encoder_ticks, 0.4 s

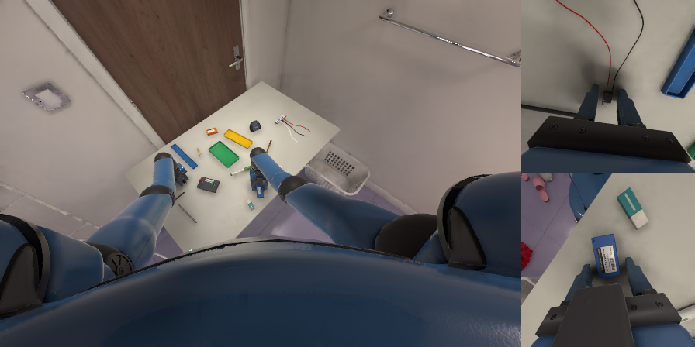R joints -21 34 32 7 -85 -161, 475 -32 20, -34 0 -94, -1 100 0, 62. L joints 22 34 32 0 -66 -157, 556 403 12, 0 0 -100, 70 -72 0, 34. Torso joints 791. Base. Camera 93 -6 917, 46 -4 -89, -8 -100 0
1805,2430,2414,2129,1086,218,62,2293,2438,2414,2049,1294,257,34,791,0,0,2048

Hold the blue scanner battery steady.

1805,2432,2409,2129,1090,218,22,2293,2440,2409,2048,1295,257,0,791,0,0,2048
